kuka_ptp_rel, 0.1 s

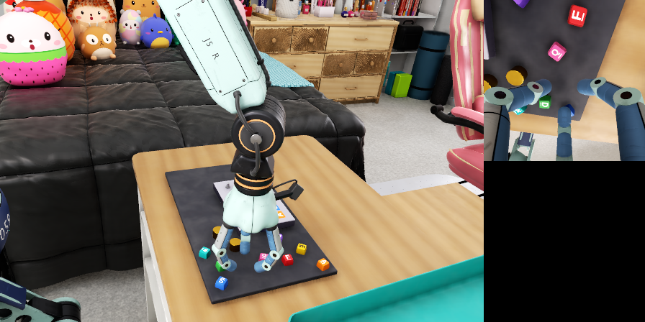R joints 22 40 100 6 32 81, 445 -197 45, -1 0 -100, -32 -95 0, 36, tips 0 -26 146, 23 13 146, -23 13 146. Torso joints 243. Base. Camera 240 -656 517, 33 81 -49, 94 -34 7

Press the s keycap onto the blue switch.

PTP_REL {A1 0.53, A2 -0.57, A3 1.42, A4 0.27, A5 -0.90, A6 -8.30}
GRIP(36.6)
